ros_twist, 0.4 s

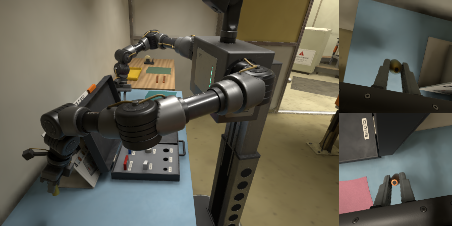R 487 -405 133, 5 34 -94, 99 -14 1, 17. L 722 220 133, 33 -8 -94, -22 -97 0, 23. Base. Camera 458 786 697, -20 -86 -47, -98 21 3

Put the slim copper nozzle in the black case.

right_twist: {linear: {x: -0.212, y: 0.109, z: 0.001}, angular: {x: 0.00, y: -0.01, z: 0.18}}
right_gripper: {position: 0.000}
left_twist: {linear: {x: 0.000, y: 0.000, z: 0.000}, angular: {x: 0.00, y: 0.00, z: 0.00}}
left_gripper: {position: 0.000}
cmd_vel: {linear: {x: 0.000, y: 0.000}, angular: {z: 0.000}}
